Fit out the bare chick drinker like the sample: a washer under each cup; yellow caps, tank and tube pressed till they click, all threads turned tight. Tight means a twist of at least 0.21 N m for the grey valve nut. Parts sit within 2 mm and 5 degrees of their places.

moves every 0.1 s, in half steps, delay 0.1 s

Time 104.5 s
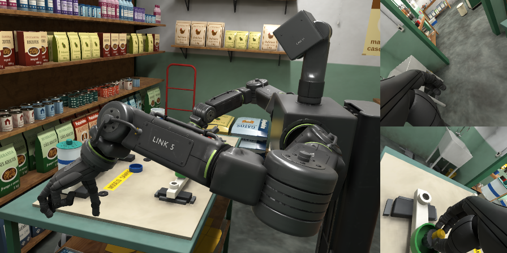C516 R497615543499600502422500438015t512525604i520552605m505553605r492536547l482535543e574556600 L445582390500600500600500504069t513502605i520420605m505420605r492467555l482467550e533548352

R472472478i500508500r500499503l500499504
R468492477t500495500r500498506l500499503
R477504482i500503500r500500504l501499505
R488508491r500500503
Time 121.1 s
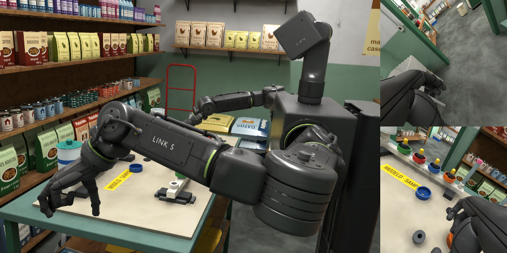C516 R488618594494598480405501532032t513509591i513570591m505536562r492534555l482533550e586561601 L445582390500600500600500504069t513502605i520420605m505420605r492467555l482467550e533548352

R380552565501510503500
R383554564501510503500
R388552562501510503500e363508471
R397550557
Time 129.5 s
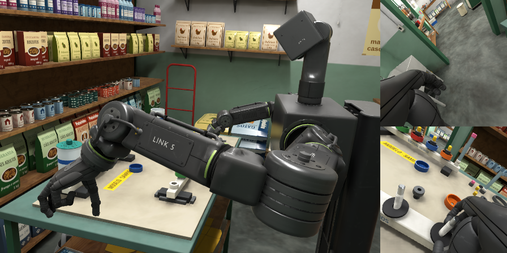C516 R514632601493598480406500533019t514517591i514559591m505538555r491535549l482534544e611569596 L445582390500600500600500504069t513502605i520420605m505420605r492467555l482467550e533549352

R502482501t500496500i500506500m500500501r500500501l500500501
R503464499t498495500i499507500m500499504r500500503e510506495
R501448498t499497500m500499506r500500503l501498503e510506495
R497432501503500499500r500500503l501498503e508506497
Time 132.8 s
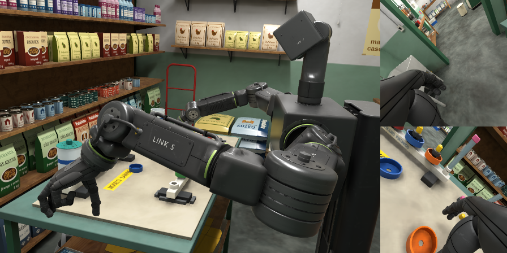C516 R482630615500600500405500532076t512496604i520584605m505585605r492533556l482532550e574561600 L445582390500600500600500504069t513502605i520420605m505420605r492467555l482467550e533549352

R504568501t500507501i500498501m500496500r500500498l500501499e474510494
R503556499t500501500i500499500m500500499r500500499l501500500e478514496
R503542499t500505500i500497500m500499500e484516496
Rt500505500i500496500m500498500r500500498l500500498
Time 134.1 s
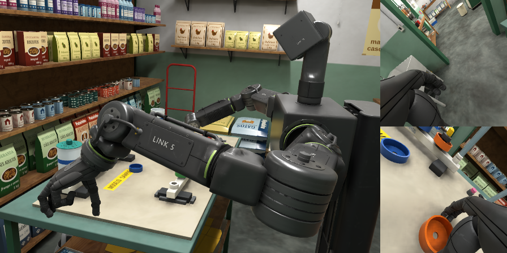C516 R482641616500600500405500532063t512502604i520578606m505577605r492533556l482533550e570563600 L445582390500600500600500504069t513502605i520420605m505420605r492467555l482467550e533549352

Rt500506500m500495500
R503498499500502500500i500496500m500495500
Rt500505500i500496500m500495500
Rt500499500m500501500
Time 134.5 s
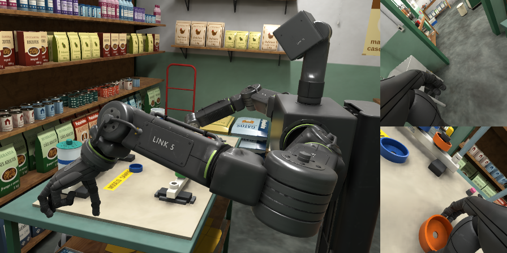C516 R482641616500600500406500533054t512506604i520574606m505572605r492533556l482533550e570563600 L445582390500600500600500504069t513502605i520420605m505420605r492467555l482467550e533549352

Rt500502500i500501500m500499500
R503498499500502500500t500508500i500499500m500497500r500500499l500500499
R503492499t501513499i500496500m500494499r500500497l500500498
R503482499t501513499i500494500m500494499l501500498
R505462498i500493500m500492499r500500497l501500498
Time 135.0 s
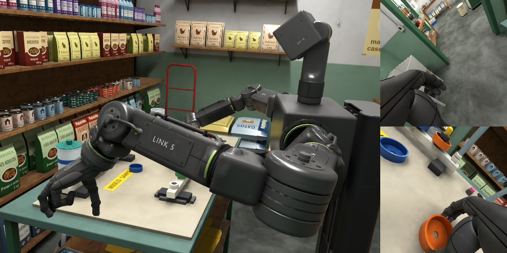C516 R482641616500600500406500534052t513508604i520574606m505572605r492533554l482533548e571563600 L445582390500600500600500504069t513502605i520420605m505420605r492467555l482467550e533549352

R508438495l501501498
R524416488t500512499r500500498
R545402479500498500500i499494500r500500498l500500498
R567398470
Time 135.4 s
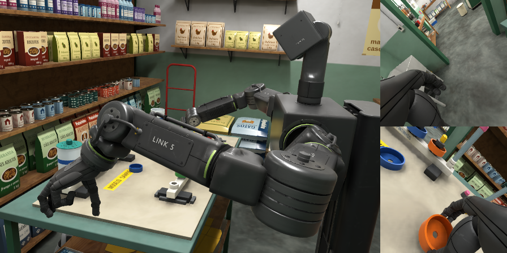C516 R484631615500600500406500535052t513508604i520573606m505572605r492533551l483533546e578561601 L445582390500600500600500504069t513502605i520420605m505420605r492467555l482467550e533549352

R585402462t501513499r500500498l500500498
R596410456
R602416452
R604434452r500501499l500501499
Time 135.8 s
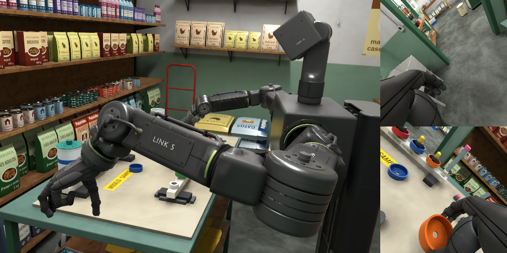C516 R497616609500600501406499534052t513508604i520573606m505572605r492533549l482533544e596563600 L446582390500600500600500504069t513502605i520420605m505420605r492467555l482467550e533549352

R602462453e600532474
R585496462498498499500
R558526473
R531536486r500501499l500501499
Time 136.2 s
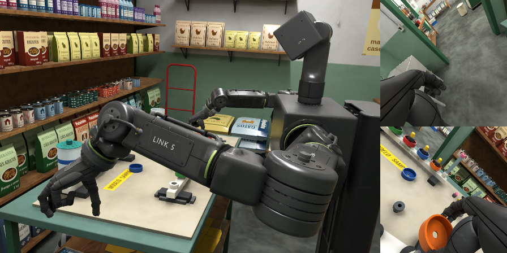C516 R512610602500600501406499534052t513508604i520573606m505572605r492534548l482534543e610567596 L446582390500600500600500504069t513502605i520420605m505420605r492467555l482467550e533549352

R514528492
hold
hold
Rr499501499
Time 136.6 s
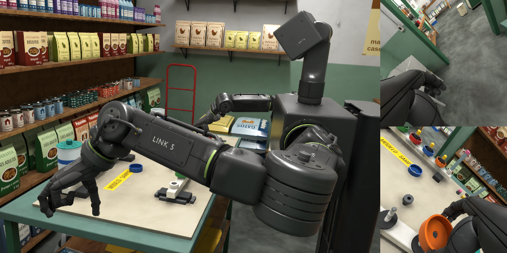C516 R514614601500600500406500533052t513508604i520573606m505572605r492535547l482535543e612567595 L445582390500600500600500504069t513502605i520420605m505420605r492467555l482467550e533549352

hold
hold
R504500501
R505502504
R507506505
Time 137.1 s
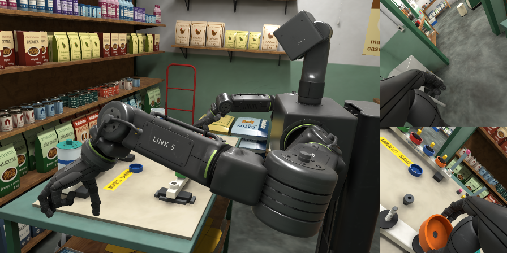C516 R514614601500600500406500533052t513508604i520573606m505572605r491536547l482535542e612568595 L445582390500600500600500504069t513502605i520420605m505420605r492467555l482467550e533549352

R506510502
R504512500
R503514499
R501514498
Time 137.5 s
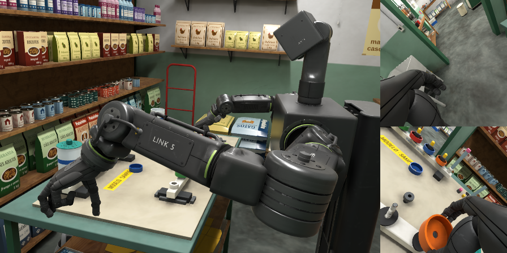C516 R515616601500600500406500533052t513508604i520573606m505572605r491536547l482535542e612568595 L445582390500600500600500504069t513502605i520420605m505420605r492467555l482467550e533549352

R501514498
R503514499
R502514501
R502514501
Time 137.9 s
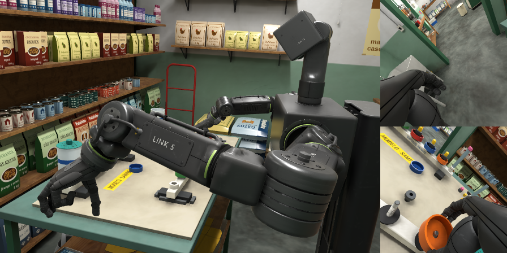C516 R515619601500600500406500533052t513508604i520573606m505572605r491536547l482535542e612567595 L445582390500600500600500504069t513502605i520420605m505420605r492467555l482467550e533549352

R503514499
R503514499
R503514499
R502514501
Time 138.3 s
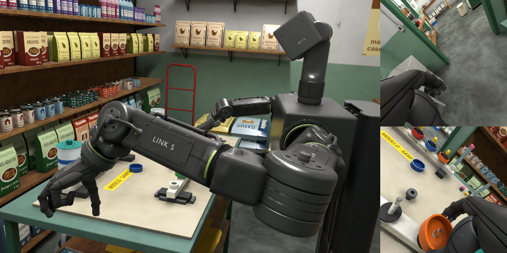C516 R515621601500600500406500533052t513508604i520573606m505572605r491536547l482535542e611567596 L445582390500600500600500504069t513502605i520420605m505420605r492467555l482467550e533549352

R502514501
R503514499
R503514499
R503514499
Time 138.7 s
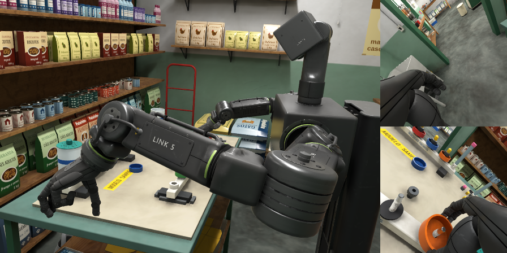C516 R515623601500600500406500533052t513508604i520573606m505572605r491536547l482535542e611567596 L445582390500600500600500504069t513502605i520420605m505420605r492467555l482467550e533549352

R502514501
R502514501
R503512499
R503508499
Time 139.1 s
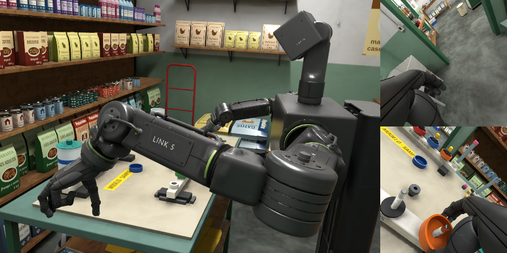C516 R515626601500600500406500533052t513508604i520573606m505572605r491536547l482535542e611567596 L445582390500600500600500504069t513502605i520420605m505420605r492467555l482467550e533549352

hold
hold
Rt499513499
hold
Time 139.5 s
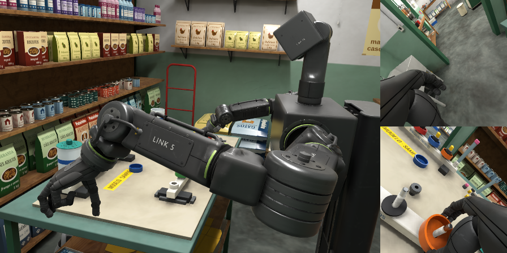C516 R515627601500600500406500533052t513508604i520573606m505572605r491536547l482535542e610567596 L445582390500600500600500504069t513502605i520420605m505420605r492467555l482467550e533549352

Rt499511499i500495500m500494499
Rt500504500i500498500m500497500
R502500501t501500500i500501500m500501500
R502500501500502500500t501499500m500501500
Rt500498500i500502500m500502500
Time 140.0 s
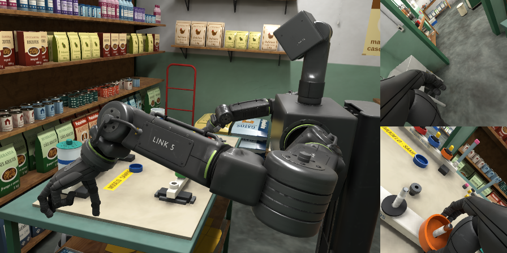C516 R515627601500600500406500533054t513507604i520575605m505573605r491536547l482535542e610567596 L445582390500600500600500504069t513502605i520420605m505420605r492467555l482467550e533549352

R502492501t500498500i500502500m500502500
R503484499t500495500i500504500m500504500
R503468499t500490500i500508500m500508500r500498502l500499501e508508497
R501454498t500492500i500506500r500498505l501498505
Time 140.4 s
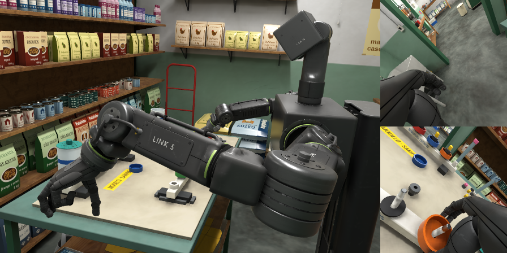C516 R515625601500600500406500534065t513501605i520580606m505578605r491535547l482535543e611567596 L445582390500600500600500504069t513502605i520420605m505420605r492467555l482467550e533549352

R493438497i500502500r500499504l500499503
R479428492r500500506l500499505
R445436481
R410454472500498500500l501499503
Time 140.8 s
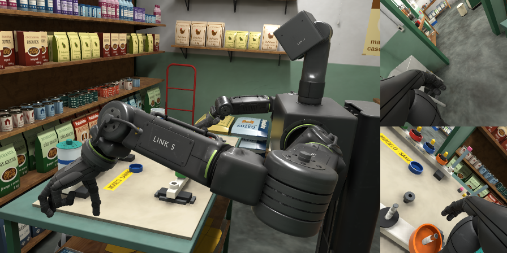C516 R512615600500600500406500534073t513496604i520582606m505582605r491534554l482533548e609567597 L446582390500600500600500504069t513502605i520420605m505420605r492467555l482467550e533549352

R381480463l501500501
R368502460500496500500
R364516458502496501500l500500501
R365524456501494503500e349466497
